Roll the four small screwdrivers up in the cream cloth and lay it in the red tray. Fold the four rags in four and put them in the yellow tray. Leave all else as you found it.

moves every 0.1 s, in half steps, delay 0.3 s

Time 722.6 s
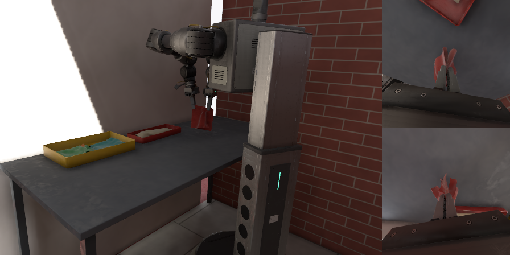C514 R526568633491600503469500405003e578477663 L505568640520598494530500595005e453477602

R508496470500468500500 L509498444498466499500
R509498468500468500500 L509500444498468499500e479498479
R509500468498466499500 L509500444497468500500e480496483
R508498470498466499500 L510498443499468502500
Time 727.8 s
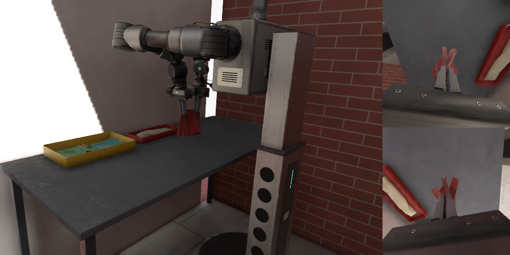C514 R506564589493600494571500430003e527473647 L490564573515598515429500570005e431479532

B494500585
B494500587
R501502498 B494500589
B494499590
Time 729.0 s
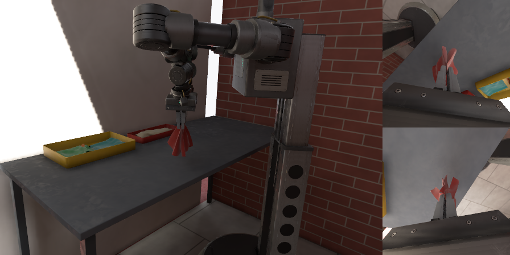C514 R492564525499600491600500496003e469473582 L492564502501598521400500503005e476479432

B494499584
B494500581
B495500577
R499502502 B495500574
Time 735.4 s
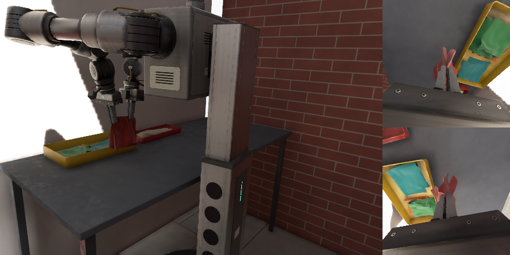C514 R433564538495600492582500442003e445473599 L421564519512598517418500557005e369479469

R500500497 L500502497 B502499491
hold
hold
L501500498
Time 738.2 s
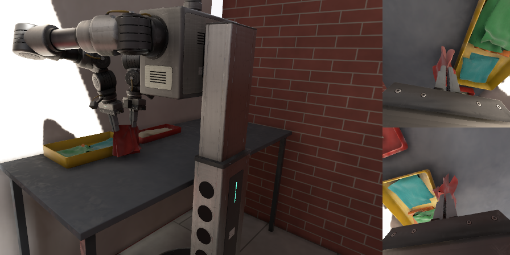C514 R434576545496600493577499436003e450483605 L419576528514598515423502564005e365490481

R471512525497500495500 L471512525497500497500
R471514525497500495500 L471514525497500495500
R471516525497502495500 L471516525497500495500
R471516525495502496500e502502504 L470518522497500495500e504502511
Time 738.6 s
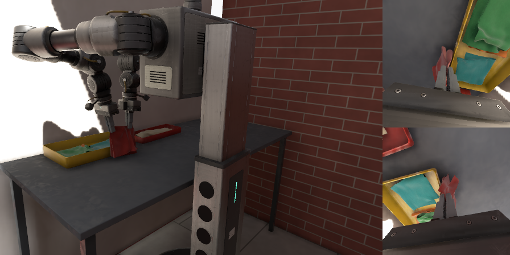C514 R428578550498599490577495436003e452485608 L414578533517598513423505564005e365491480

R472518523495500496500 L472518523495500496500e504496514
R472518523494500495500 L473518522494500495500
R473520522495500493500 L473520522495500493500
R473520522495500493500 L473522522495500493500
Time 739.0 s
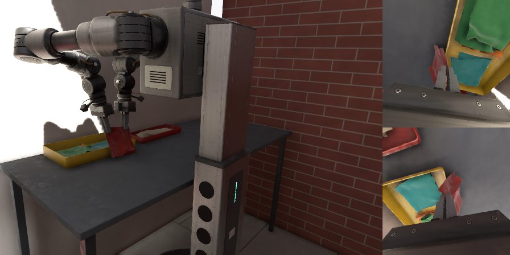C514 R422581555502599487576490436003e453487609 L408581538521597510423509564005e366493481

R475524520495500493500 L472524521495500493500
R475524520495502493500 L473524522494500495500
R473526522495500496500 L473524522495500496500
R476526522495500496500 L475524520495500496500
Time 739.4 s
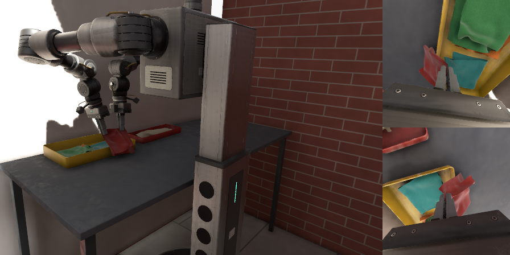C514 R416585560506598484576485437003e452489609 L402585543525597507424515563005e367494485

R476528522495500496500 L475526520497500495500
R475526520497500495500 L475528520
R475526520498500496500 L475528520497500497500
R476526519498500496500 L476528519497500497500
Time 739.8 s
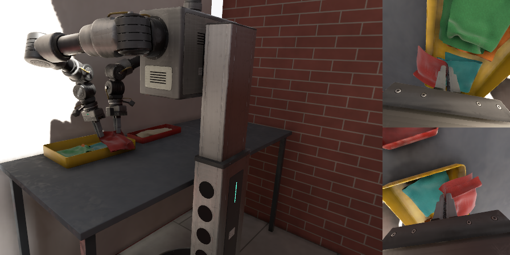C514 R411589564510598480575480437003e451492606 L397589547529596503425520563005e369496490

R476528522 L476526522497500497500
R473528522498500499500 L476526522
R473526522498502499500 L473526522498500499500
R475524520 L475524520
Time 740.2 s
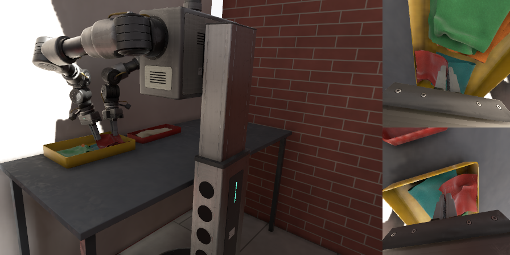C514 R406594569513597478575476438003e449496601 L392594551531595501426524562005e373499496

R480516517 L478516516
R488510511 L488510511
L493506505
hold
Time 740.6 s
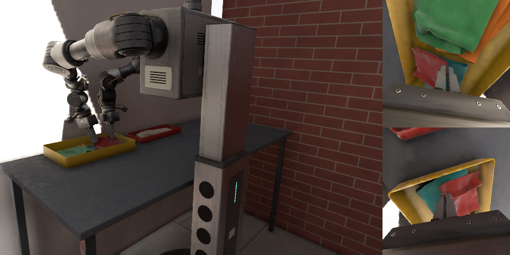C514 R400600573514596477574474438003e446502592 L386600556533594500426526562005e379503505

R500502500
hold
hold
R500502500500498500510
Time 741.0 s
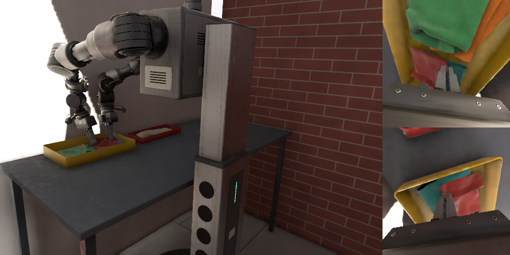C514 R399600574514596477574475438003e445502591 L385600557533595500426526562005e380503506

L500502500500500500508
R499502502 L499502502
R495502503503500503513 L497502503502498504514
R487498510508500509500 L488496511508498509500
R480488517513500516500 L478488516513500516500
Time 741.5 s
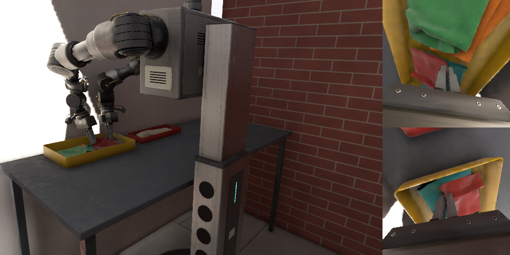C514 R399600575514596477574475438013e445502590 L385600557533595500426526562010e380503506

R475476520517500520500 L475476520517500520500
R476468522517500520500 L476466522517500520500
R484458513513500516500e508452533 L483458514514500517500
R495456503508500512503 L495456503509500511503
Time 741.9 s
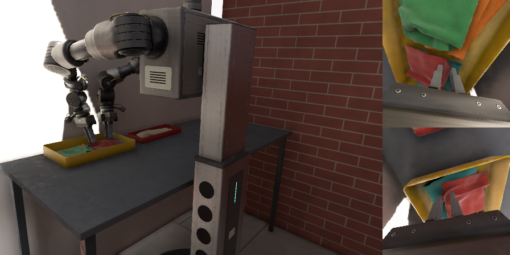C514 R396599577507598483576484437018e446500593 L382599559525597506424516563019e378502503

R507456495505500507500 L504456493505500507500e481462476
R518460492503500503505 L510460482500500506505
R523462488502500501500 L514464478
R527468487502500501503 L516468472497500503503
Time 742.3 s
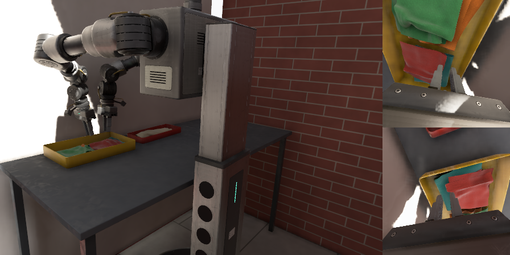C514 R394590579496600492577498436018e448492600 L379590561515598514423503564022e373496497

R528468482 L516468469497500503500
R531472482501500498503 L517472465496500505503
R531472482 L517472465
R533474483501500498503 L519472466496500502503
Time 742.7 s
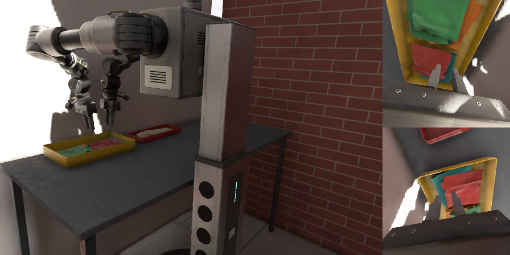C514 R398582577495600493577500436026e450485605 L382582557512598514423500564027e370490492

R533472481 L519472466495500503500
R531472482500500500504 L519472466495500503503
R533472483 L520472464495500503500
R533474481498500499503 L520474464496500502503
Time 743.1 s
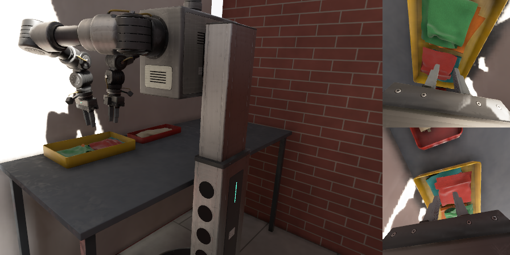C514 R405576573495600494577500436032e452481609 L385576550510599512423500564033e367486487

R531474482500500497500 L519474466496500502500e496468486
R530474484 L517474468496500502500e496468486
R525480487 L514480475496502502500
R518490492 L509490484
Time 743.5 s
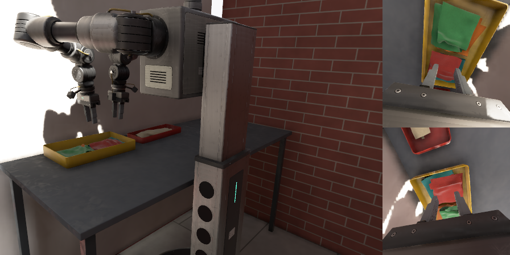C514 R411571569495600494577500436039e454477612 L389570543507599509423500563039e366481483

L502496494499500502500
hold
hold
hold
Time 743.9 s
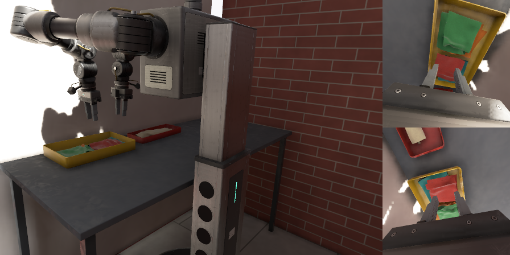C514 R415567567496600494577500436039e455474613 L391566538506600507423500564039e365477481

hold
R515496507502500501507e506484505 L505496491502500501507
R529488515505500504519e515476516 L509488484502500504519
R549480526507500504500 L515480473502500507500
R563476534509500505514 L520474467502500510519
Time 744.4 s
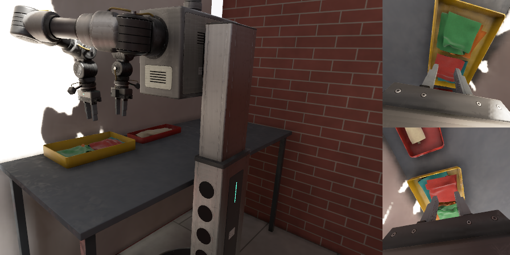C514 R415567567496600494577499436039e455474613 L391567538506600507423500564039e365476481

R570472539509500505500 L520472464504500511500
R571472537509500505512 L520472464502500510512e500460487
R569472536509500505500 L520472462502500510500e505456494
R569472536510500506512 L520472462502500510512e508448497
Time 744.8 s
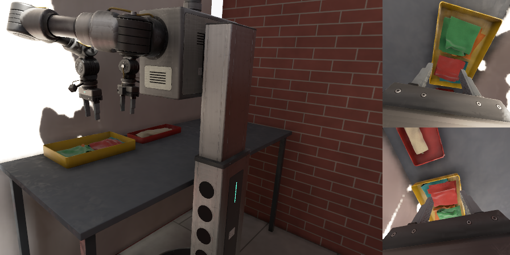C514 R424563571493600499577504436070e460469618 L394563533501600508423496564071e365474478

R569472536510500506500e539456523 L520472462502500510500e508452497
R569472536509500505512e538438514 L519472463502500510512e513446500
R569472536509500505500e538438511 L520472462504500511500e515448505
R567474536510500503503e536448510 L519474463502500510503e518446507
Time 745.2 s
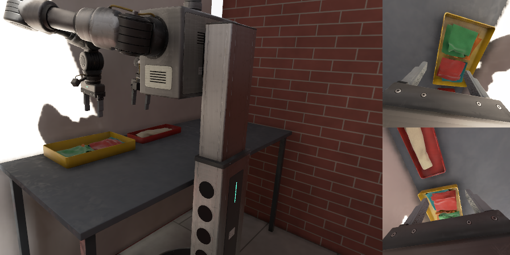C514 R438557579489599505576512437094e468463625 L398557526494599511424489563095e365465476

R550480527507500504500e527444497 L514480472502500507500e516458506
R531488516e517434477 L509488484e512474505
R513496509e505450478 L504496493500500503500e506488502
R503500503501500498500e502478489
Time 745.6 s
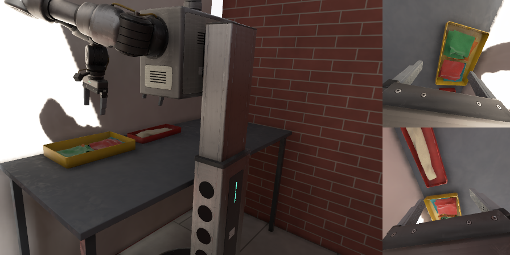C514 R453550587484598512576520438110e477449627 L402550517486598513425481563110e369453477

hold
hold
hold
hold
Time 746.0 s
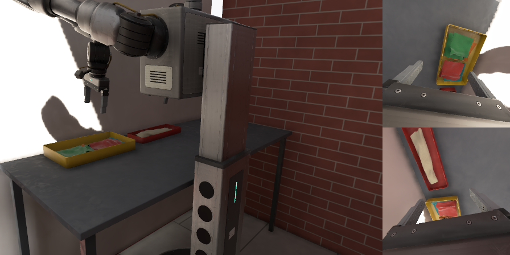C514 R456549588484598514576521438110e478443625 L402549516484598514425479563110e369452478

hold
hold
hold
hold
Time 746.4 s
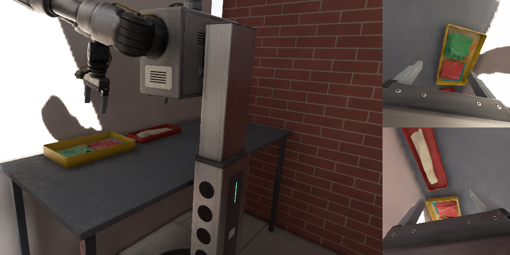C514 R456549588484598514576521438110e478443625 L403549516484598513425479563110e369452478

hold
hold
hold
hold
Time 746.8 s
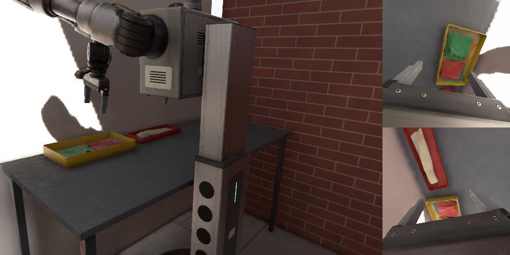C514 R456549588484598514576521438110e478443625 L402549516484598513425479563110e369452478

hold
hold
hold
hold
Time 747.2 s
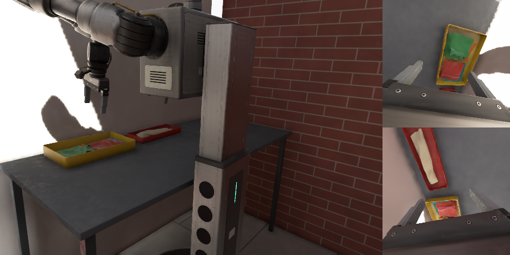C514 R456549588484598514576521438110e478443625 L402549516484598513425479563110e369452478

done
